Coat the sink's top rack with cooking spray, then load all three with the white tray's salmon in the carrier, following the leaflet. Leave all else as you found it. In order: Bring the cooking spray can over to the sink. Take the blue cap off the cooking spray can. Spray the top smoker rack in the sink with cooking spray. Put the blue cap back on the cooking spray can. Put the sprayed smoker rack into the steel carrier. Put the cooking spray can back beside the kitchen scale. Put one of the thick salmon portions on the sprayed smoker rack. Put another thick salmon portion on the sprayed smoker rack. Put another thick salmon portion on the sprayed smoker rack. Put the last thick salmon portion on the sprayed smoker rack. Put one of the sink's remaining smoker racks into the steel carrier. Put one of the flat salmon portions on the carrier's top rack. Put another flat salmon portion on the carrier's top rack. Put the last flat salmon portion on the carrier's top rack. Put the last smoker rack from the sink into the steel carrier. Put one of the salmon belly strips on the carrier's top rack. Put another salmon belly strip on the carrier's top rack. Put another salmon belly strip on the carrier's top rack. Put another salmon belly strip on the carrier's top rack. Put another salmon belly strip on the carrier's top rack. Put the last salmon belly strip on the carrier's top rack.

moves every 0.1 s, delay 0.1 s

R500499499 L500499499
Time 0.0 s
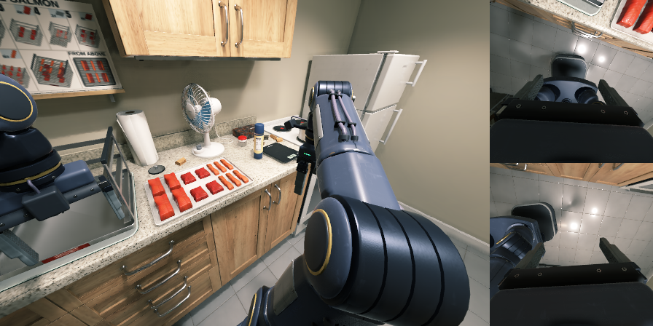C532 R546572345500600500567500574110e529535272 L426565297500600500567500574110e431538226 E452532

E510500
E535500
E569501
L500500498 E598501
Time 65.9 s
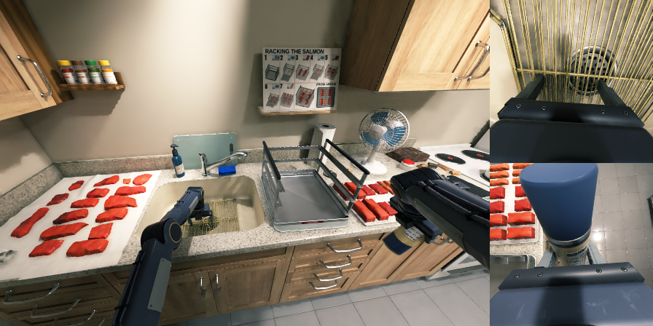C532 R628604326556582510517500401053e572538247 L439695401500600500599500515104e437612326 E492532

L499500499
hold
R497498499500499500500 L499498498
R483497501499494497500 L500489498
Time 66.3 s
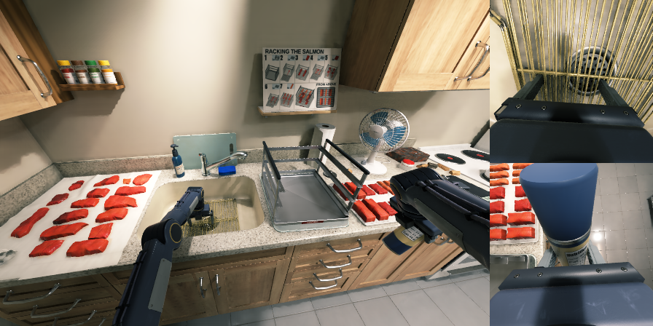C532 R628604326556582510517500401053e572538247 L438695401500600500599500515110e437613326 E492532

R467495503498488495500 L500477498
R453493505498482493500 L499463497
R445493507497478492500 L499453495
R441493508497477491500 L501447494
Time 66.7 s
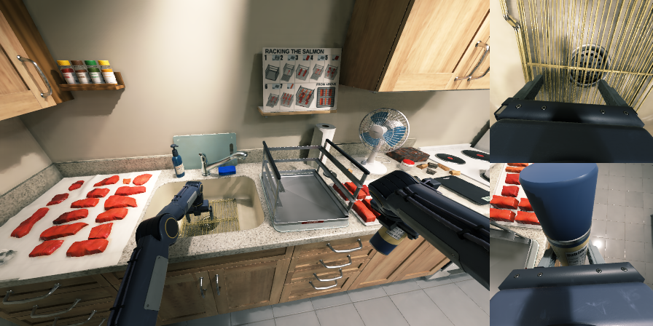C532 R613602328560577520537495407053e572539241 L438683401500600500599500515110e436605325 E492532

R440493508497477491500 L501447494500501499500
R439493509497477491500 L500446496502502497500e490470489
R439492509497477491500 L500449497505502494465
R438493508496476491500 L500459499508503489500
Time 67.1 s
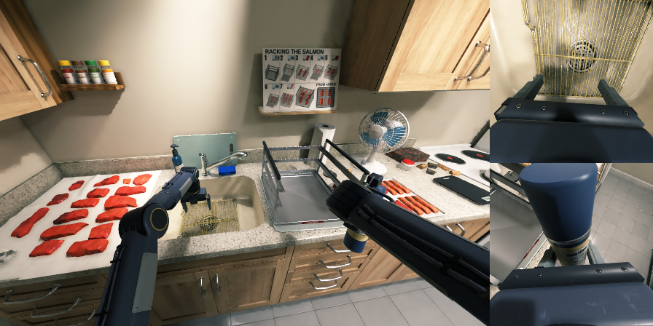C532 R586599333561570538565484426053e574540237 L439661399503600503599497513110e433590321 E492532

R439494508496477492500 L501472501511505485500
R439494509497477492500 L500480503513506483500
R439494509497477491500 L501483503513506483500
R439494508497477491500 L501485502513507483500
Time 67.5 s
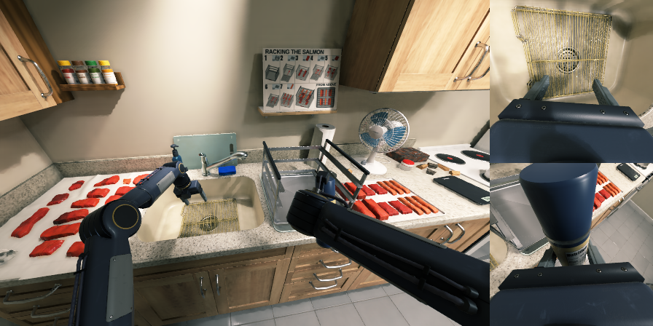C532 R560597336553564555584470454053e577540245 L439649400526595519596473503079e422579313 E492532

R439494509496477491500 L502486502514507483500
R440496511496477490500 L502487500514507484500
R442499514496477490500 L503487498515508484500
R446502518495478489500 L503487495516509486500
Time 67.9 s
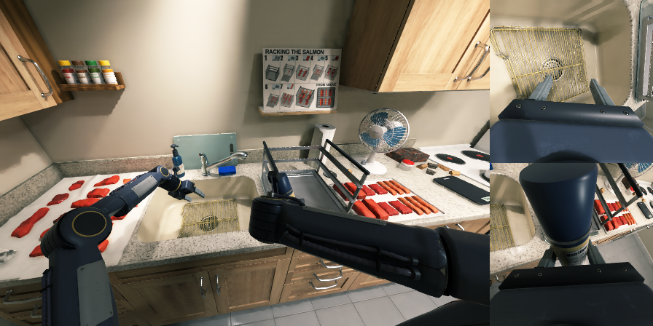C532 R534595341541561568588455486053e576538262 L440643401550580533586452485075e408578306 E492532

R450505522495479487500 L504487492516510488500
R455509527495481486500 L506488489516512489500
R458513532494481484500 L507489487517512490500
R464516535494482484500 L506489487517512491500
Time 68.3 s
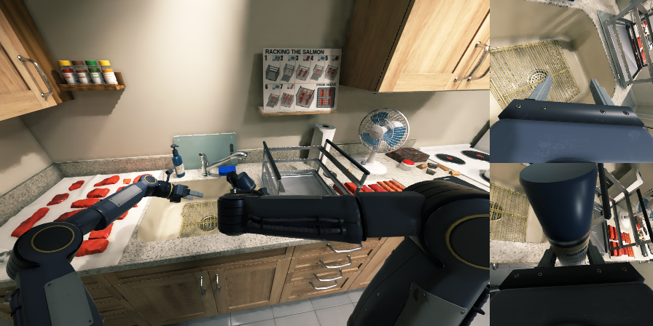C532 R512599352532560574577438517053e566540284 L442638397569560540572445459075e395583299 E492532

R469519538494484483500 L505489486517512492500
R472520541494485482500 L501489487518512492500
R474522543494485482500 L496489489518512491500
R476522544494486482500e473526535 L488489492518511491500
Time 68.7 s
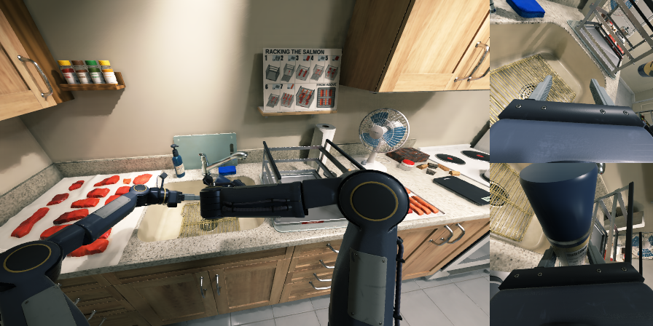C532 R497608369530559575551424540053e553547303 L443634392583540540556451433075e385591293 E492532

R477522545494486481500 L482487495518511490500
R477523545494485481500 L475487498518511489500
R477522543495485482500 L473487500518510488500
R477522544495486482500 L480488502517509489500
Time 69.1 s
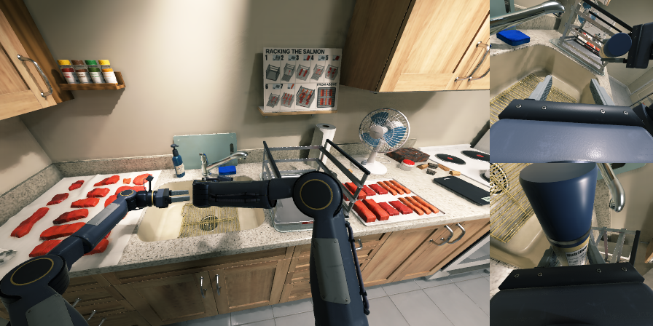C532 R486618389530558576518419556053e540559316 L434628390593516534537465414075e381606292 E492532

R477521544494486482500 L492489504515508490500
R481517537495488485500e473533517 L511492506509505494500
R487511527497491489500 L527496507504502497500
R495505515499495494500 L533496506
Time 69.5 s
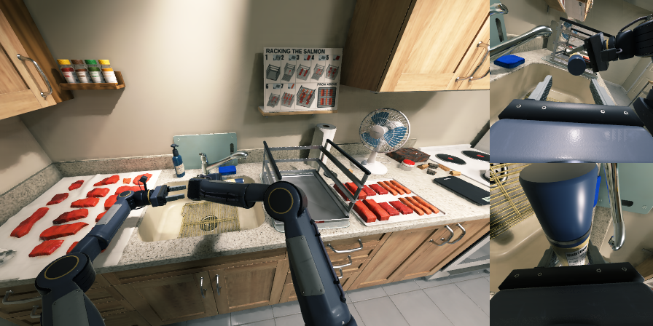C532 R476627406530558576487423563053e527572324 L433625393597499526525478406075e386617299 E492532

R500500505 L532498506
L527498505
L524499505
R502499499500500500500 L522499505
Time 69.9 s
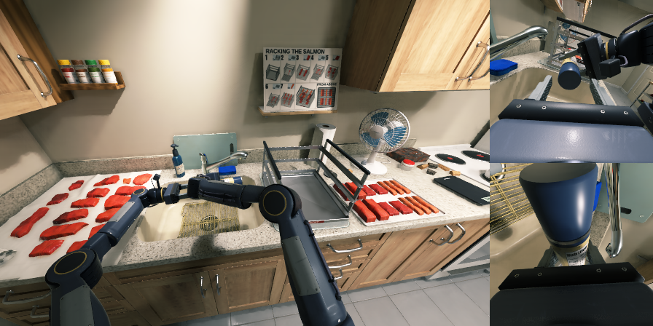C532 R475628408530557577482424563053e524576326 L446624396597498525524479405075e389617302 E492532

L521499504
L522499504
L521499504500500500460
L513499502500500500460
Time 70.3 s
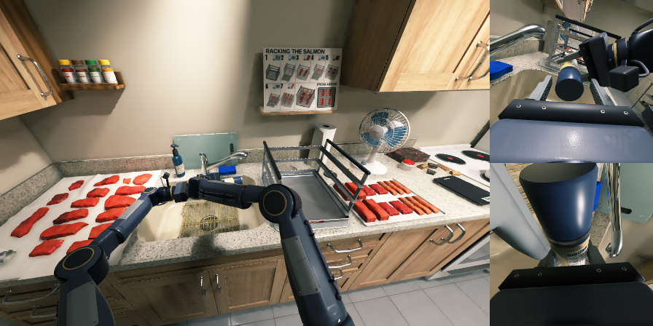C532 R475628408530557577482424563053e524576326 L455624398597498525524479405075e392617305 E492532

L507499500500500501460
hold
hold
L503499500500499500460
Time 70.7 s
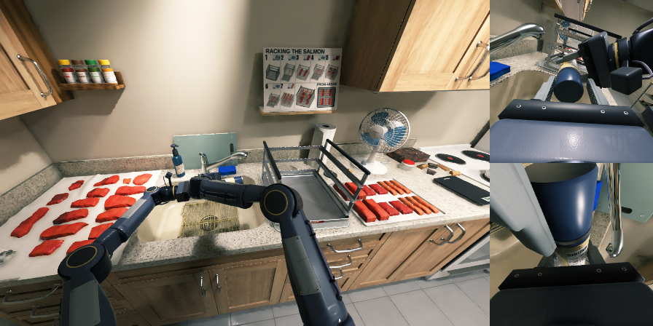C532 R476628409529557577482424563053e525576326 L456624399597498525524479405055e393617306 E492532

R499498499 L504498498500500500460
L504499498500501500490
L504499498500501500490
L504499498500501500490
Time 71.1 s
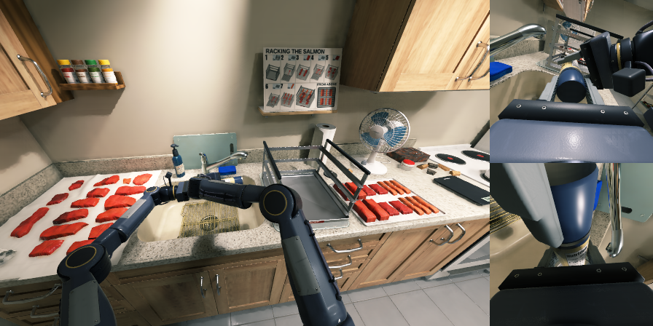C532 R476628409530557577482424563053e524576326 L456624399597498526525479405050e393616306 E492532

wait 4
R499499498500500500510
R499499498500500500504
hold
hold
hold
R500499499
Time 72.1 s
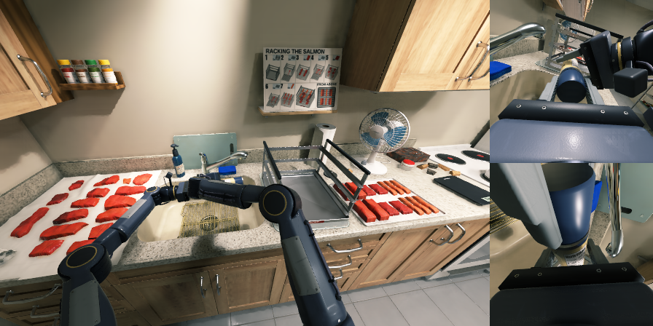C532 R475628409530557577482425563059e524576326 L456624399597499525524479405049e393616306 E492532

L502498498494500498500
L502498498484501496500
L502497497475501493500
L503497497469502491500
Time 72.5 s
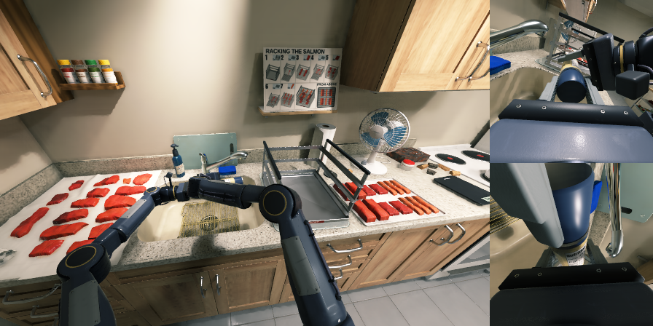C532 R475628408530557576482425563057e524576326 L456625399596499526525468408049e393616306 E492532

L503497496465503490500
L503497497463503490500
L503497496462502489500
L503497496463502489500
